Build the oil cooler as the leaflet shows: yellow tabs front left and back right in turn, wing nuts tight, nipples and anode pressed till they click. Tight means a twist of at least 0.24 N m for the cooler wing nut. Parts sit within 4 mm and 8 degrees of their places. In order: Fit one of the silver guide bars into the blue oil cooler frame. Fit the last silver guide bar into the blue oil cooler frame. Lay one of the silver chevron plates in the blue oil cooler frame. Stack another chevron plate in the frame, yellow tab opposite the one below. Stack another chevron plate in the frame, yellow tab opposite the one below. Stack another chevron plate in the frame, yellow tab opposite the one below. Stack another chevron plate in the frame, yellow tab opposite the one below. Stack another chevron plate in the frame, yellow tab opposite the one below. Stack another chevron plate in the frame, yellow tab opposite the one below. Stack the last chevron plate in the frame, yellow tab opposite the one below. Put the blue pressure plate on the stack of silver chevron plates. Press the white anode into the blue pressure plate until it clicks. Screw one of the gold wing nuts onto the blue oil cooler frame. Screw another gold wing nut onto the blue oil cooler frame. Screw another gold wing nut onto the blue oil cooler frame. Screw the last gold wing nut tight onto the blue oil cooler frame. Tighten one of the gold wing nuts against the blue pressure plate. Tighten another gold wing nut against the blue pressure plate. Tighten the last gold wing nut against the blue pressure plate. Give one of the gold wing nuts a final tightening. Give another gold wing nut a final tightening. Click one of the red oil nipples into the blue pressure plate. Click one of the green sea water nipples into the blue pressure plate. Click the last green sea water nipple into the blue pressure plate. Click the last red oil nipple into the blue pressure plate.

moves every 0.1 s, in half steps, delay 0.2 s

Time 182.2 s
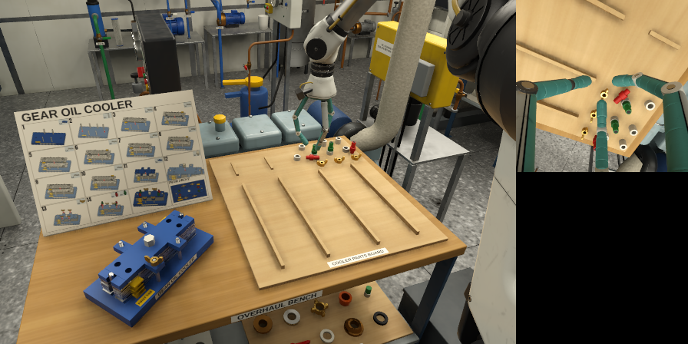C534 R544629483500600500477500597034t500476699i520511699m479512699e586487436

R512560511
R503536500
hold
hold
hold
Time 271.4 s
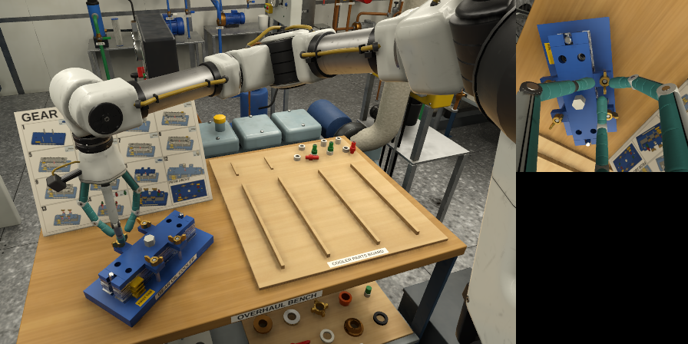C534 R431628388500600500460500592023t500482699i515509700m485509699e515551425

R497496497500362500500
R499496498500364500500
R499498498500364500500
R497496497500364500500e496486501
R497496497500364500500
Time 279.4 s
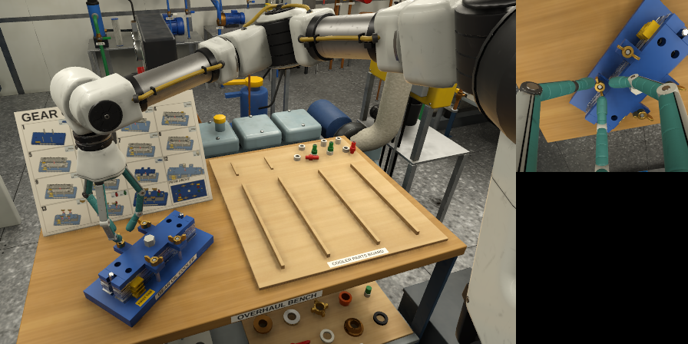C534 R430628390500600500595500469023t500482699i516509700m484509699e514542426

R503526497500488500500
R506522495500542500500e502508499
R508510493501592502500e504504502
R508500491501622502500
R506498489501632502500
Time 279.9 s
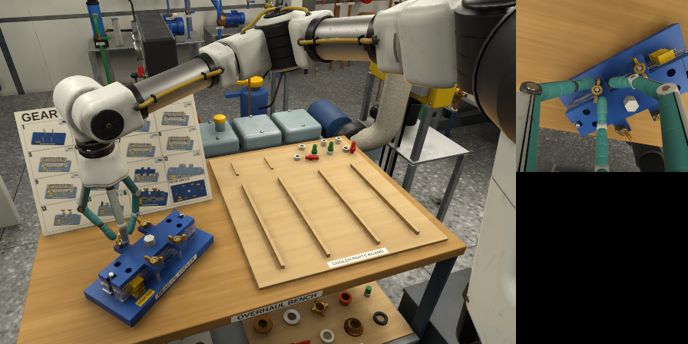C534 R431633390501600500600499497023t500482699i516509700m484509699e514543426

R504498489500636500500
R502498487500636500500m499498501
R501498489500636500500t500501501m498497501
R499498487500636500500e499510496
R496498490500636500500m497497500
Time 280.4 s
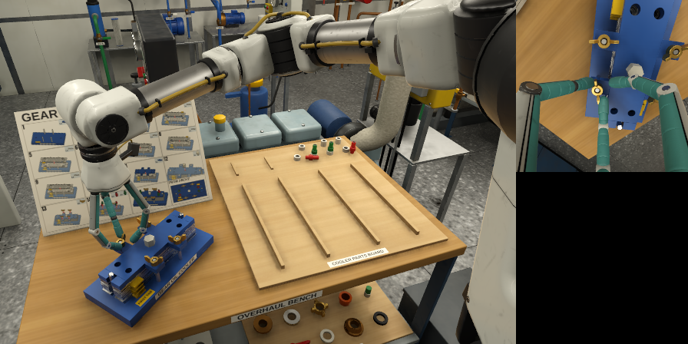C534 R432633388500600500552500414024t500481699i516509700m486511699e515546426

R495498491500636500500t500502499m497497500
R493498492500636500500m497497500
R493498492500636500500m497497500
R493498495500636500500m497497500e492512491
R492498497500636500500
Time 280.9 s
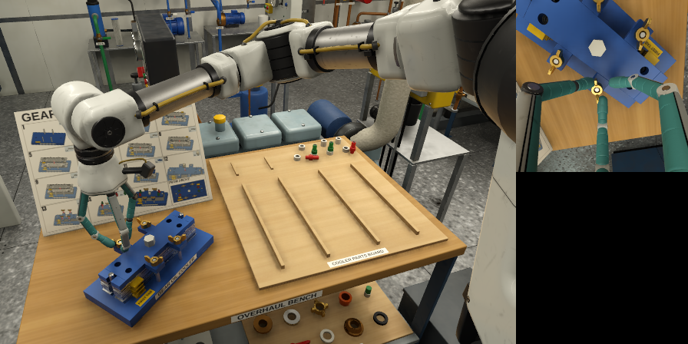C534 R431633386500600500452500413023t500482700i516509700m485509700e514549424

R493496501500636500500
R493498501500636500500
R494498502500636500500
R495498504500636500500e499516493
R498496507500636500500m499499500
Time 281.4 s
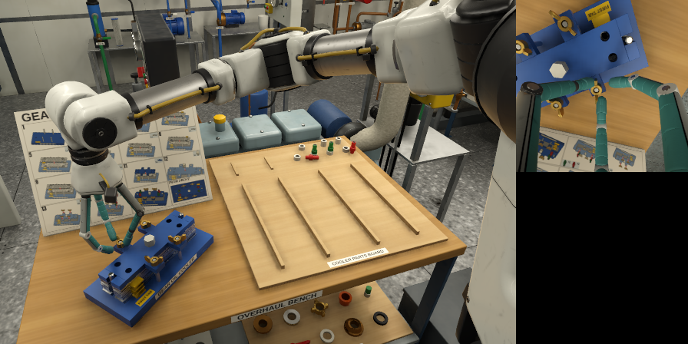C534 R428633386500600500400500499023t500482700i516509700m484508700e513552422

R498498507500636500500
R501498507500636500500m500499500e503514497
R504498507500636500500
R505498506503634500500m500498500
R507498508503634500500
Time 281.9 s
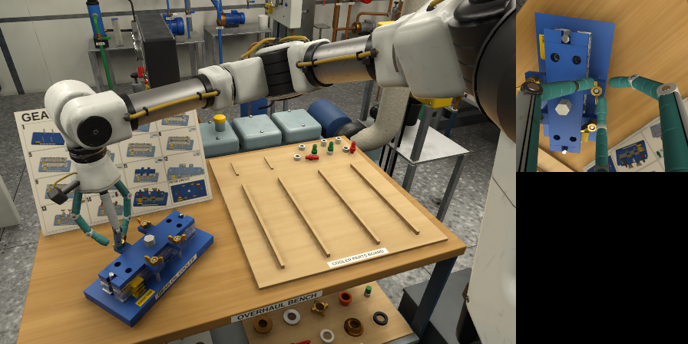C534 R427633388500600500441501581024t500482700i516509700m484509700e513556421

R507496505500636500500e509516498
R508498503500628500500e511512501
R507498502500590500500t500502500
R504498499
R503496497501514502500m500497500
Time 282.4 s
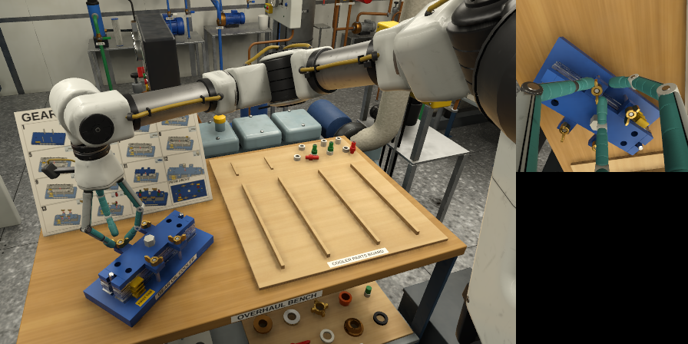C534 R428633390501600499549500587024t500482699i516509700m484509700e515559421

hold
Rt500501499
R500498497
R500498497500498500500
R500494497500488500500m501497499
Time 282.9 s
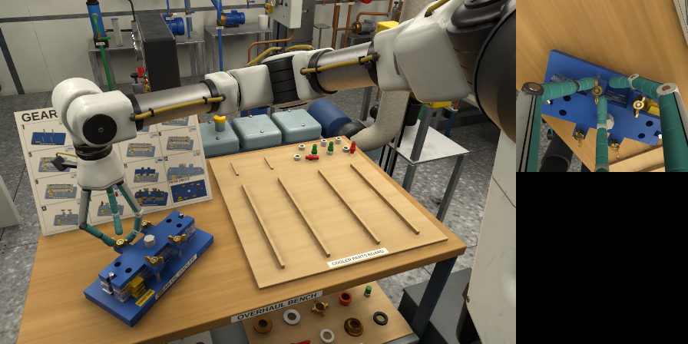C534 R429633390500600500565500576023t500482699i516509700m484509700e516560421

R500488497500478500500
R500478497500480500500
R500470497500482500500m500499499
R502472496500452500500t500499501
R503482497500412500500m500502501
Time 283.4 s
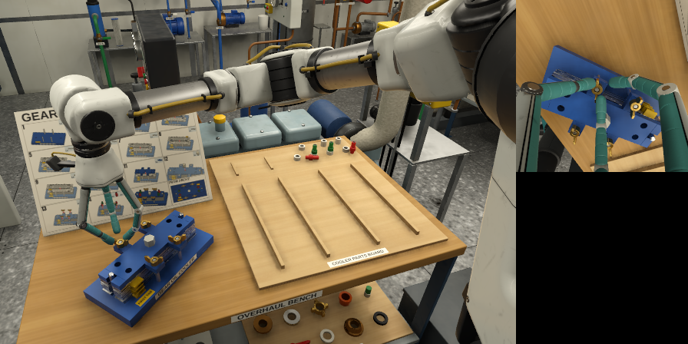C534 R428631390500600500556500583021t500483699i516509700m485507699e515559421

R505490496500386500500m500502501
R505494496500378500500e499480508
R503494495500376500500
R503496495500376500500
R503496495500376500500
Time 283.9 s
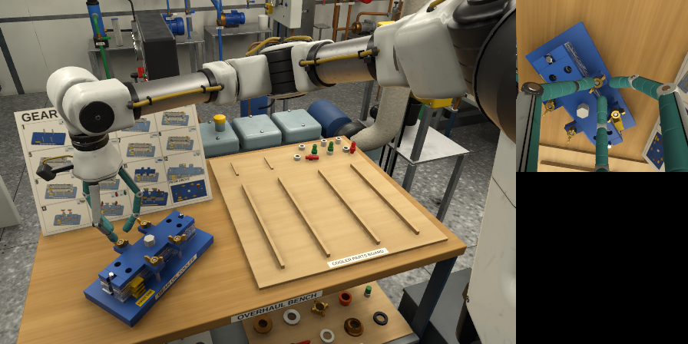C534 R429628390500600500488500599023t500482700i516509700m485509700e515556422

R505496493500376500500e497482505
R503494495500376500500e498480507
R503496495500376500500
R505498496500376500500
R505496496500376500500
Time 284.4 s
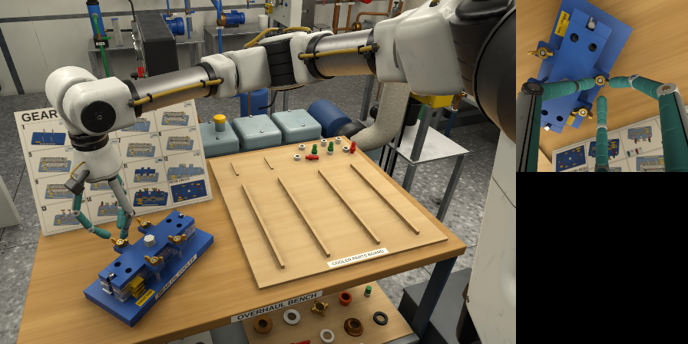C534 R429628389500600500412500547023t500482700i516509700m485509700e514552424

R505496496500376500500
R503496495500376500500e502484506
R503496495500376500500
R503498495500376500500
R503498495500376500500
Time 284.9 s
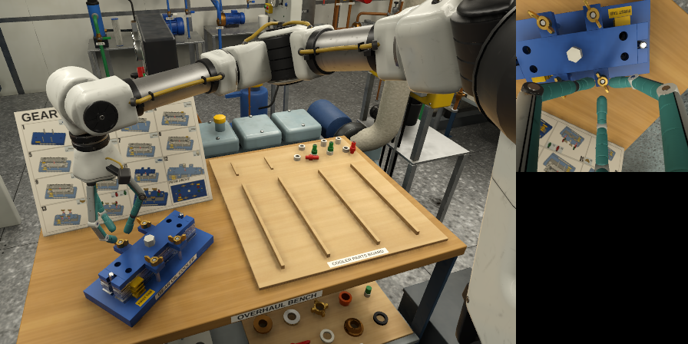C534 R429628389500600500407500463023t500482700i516509700m485509700e514549424

R503496495500376500500
R503496495500376500500e501486504
R505496493500376500500
R505498493500376500500
R503496495500378500500
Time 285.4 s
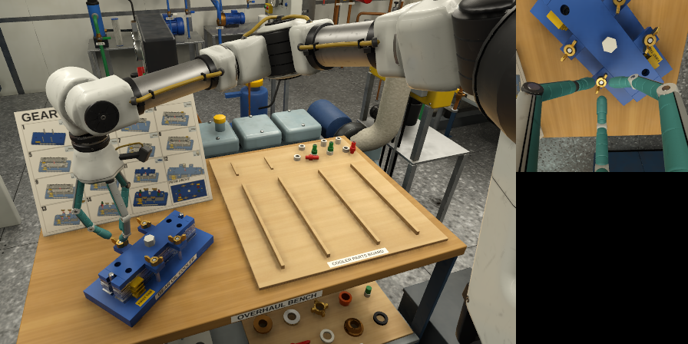C534 R430628388500600500487500401023t500482700i516509700m485509700e514547425

R505498496500378500500
R503496495500376500500e500486503
R505496493500376500500
R503496495498376501500
R505498493500376500500
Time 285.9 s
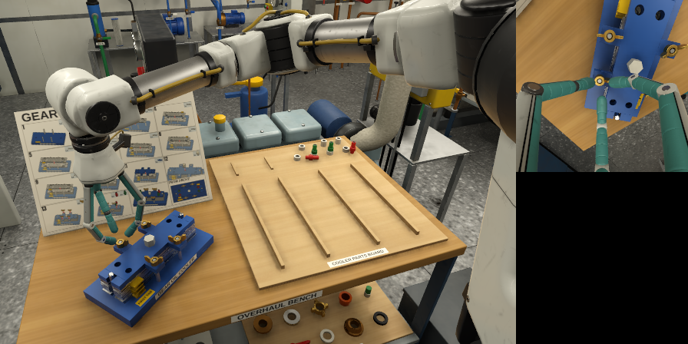C534 R430628387500600500566499425023t500482700i516509700m485509700e513545425

R506498495500384500500
R503496495500418500500
R502496496
hold
hold
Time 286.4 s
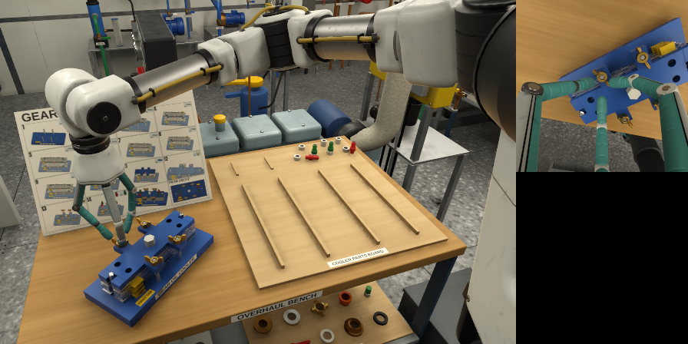C534 R431628386501600500600499507023t500482700i516509700m485509700e513543425

hold
R503506497501508502500
R503514497501514502500
R503524497500514500500
R500526497500512500500
R499518496500532500500e497506497
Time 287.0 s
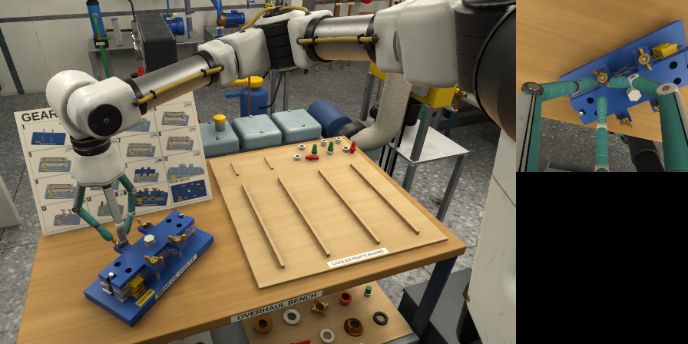C534 R431629386500600500600500505023t500482700i516509700m485509700e513543425

R496508495500560500500e497504497
R495498497500596500500e497506497
R495498497500620500500
R493498498500634500500
R493498501500640500500
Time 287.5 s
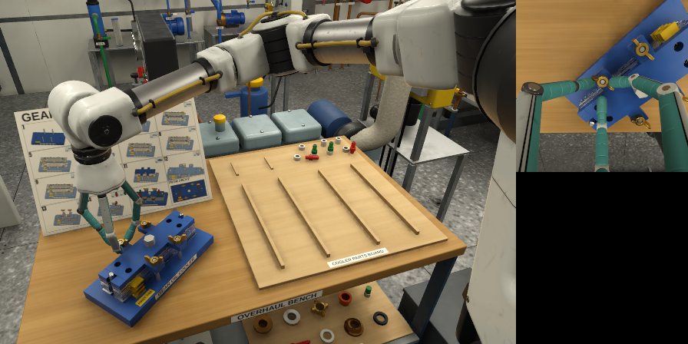C534 R430633386500600499596499471023t500482700i517509700m485509700e512545424

R494498502500642500500i498501500e498512494
R495498504502642499500t500500499
R495498507502640499500i497501499
R498498507500636500500
R501498504501610502500i496501499
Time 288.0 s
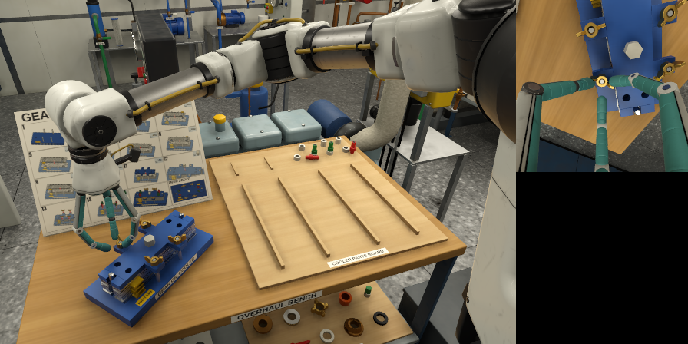C534 R428633387500600499521499402024t500482700i517508700m485509700e512548423

R503496503501580502500e504504502
R503496500500560500500t500499501i495501499
R503496500500552500500
R503496500500552500500i494502499
R503498500500550500500
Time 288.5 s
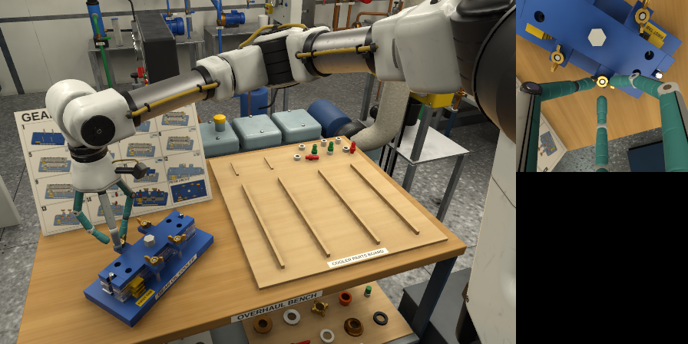C534 R427633388500600500449500414023t500483699i518509700m485509700e513550423

R503498500500550500500
R504498499500550500500i493502499
R504498499500546500500t500498500i492502499
R503498497500540500500
R503498497500536500500i491502498
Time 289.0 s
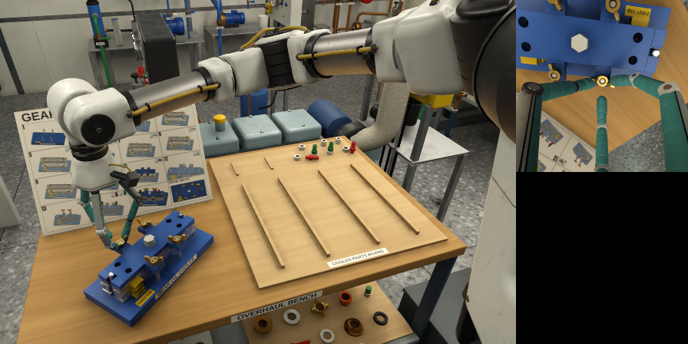C534 R427633389500600500420500440024t500483699i518509700m485509700e513552423

R505498496500534500500i490502498
R505496496500534500500i489502498e501498502
R505496496500534500500t500497501i489502498
R505496496500534500500
R505496496500534500500i488502498
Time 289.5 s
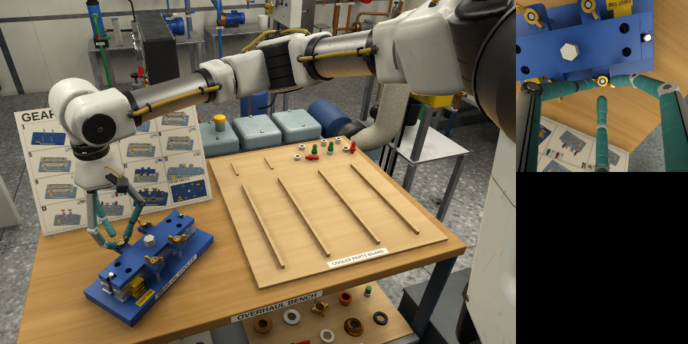C534 R428633390500600500405500469024t500483699i518509700m485509700e514553423

R503498495500534500500i487502497
R503498495500534500500
R503498495500532500500t500496501i486502497
R503498495501528502500i485502497
R503498495501524502500
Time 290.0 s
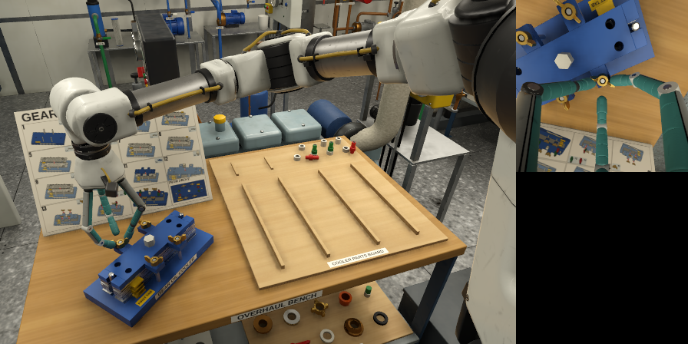C534 R428633391500600500400500494024t500483699i519509700m485509700e514553423

R503498495500524500500i484503496
R502498493500524500500i483503496
R502498493500524500500
R502498493498518501500t500495501i482503496
R502498493498514501500i481503496
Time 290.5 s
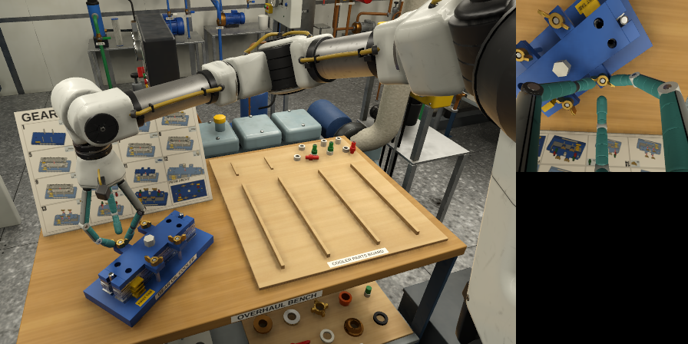C534 R429633391500600501401500512024t500483699i519509700m485509700e514554423

R500498494498510501500
R500498494500510500500t500495502i480503495
R500498494500510500500
R502498493500510500500t500495502i479503495
R500498494500510500500t500494501
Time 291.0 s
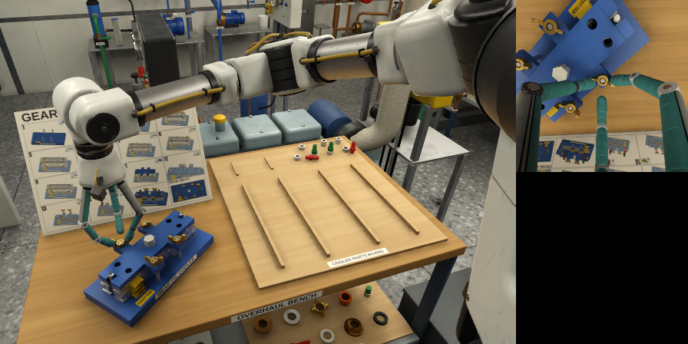C534 R429633391500600500403500523024t500483699i519509700m485509700e515554423

R499498493500508500500i478503494
R499498493500508500500i477503494
R502498493500510503500
R502498493500510503500i476504494
R502498493498510501500t500494501
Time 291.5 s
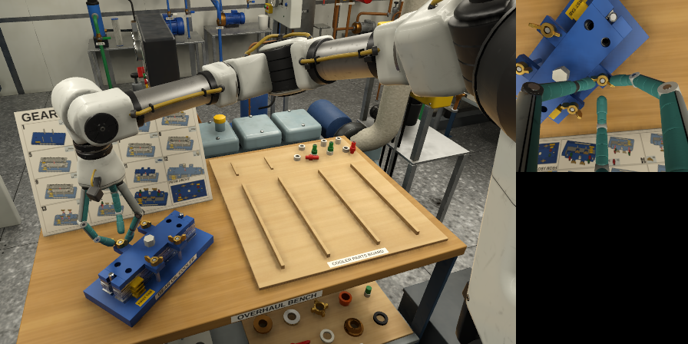C534 R429633391501600500404500528024t500483699i519509700m485509700e515554423

R500498494500510500500i475504493
R500498494500510500500
R500498494500510500500t500493502
R500496494500510500500i474504493
R500498494500510500500
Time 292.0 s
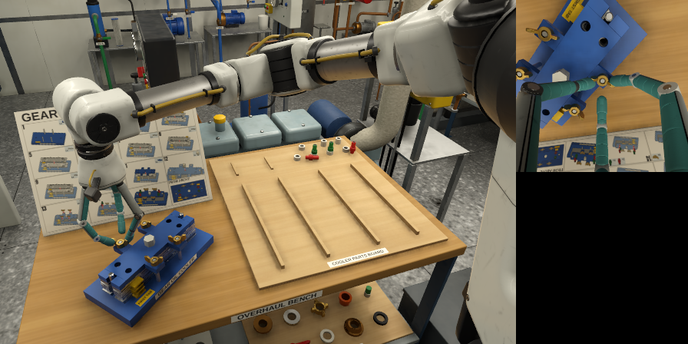C534 R429633391500600500406500534024t500483699i518509700m485509700e515555423

R500498494500510500500i473504493
R502498493498514501500i473504492
R502498493498520501500i472504492e504496505
R502498493500524500500
R500498494501526502500i472504492
